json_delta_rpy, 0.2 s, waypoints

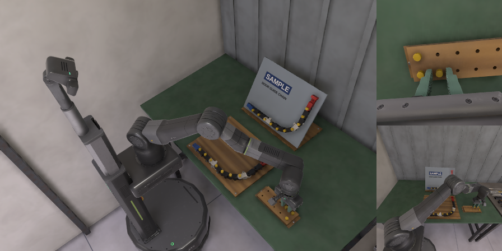R 357 -658 34, 0 0 -100, 1 100 0, 26. Base. Camera -203 -1047 1393, 29 59 -76, 80 -59 -15

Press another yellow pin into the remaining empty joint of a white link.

{"arm": {"position": {"x": -0.4, "y": -0.1, "z": -0.1}, "grip": 0.06}}
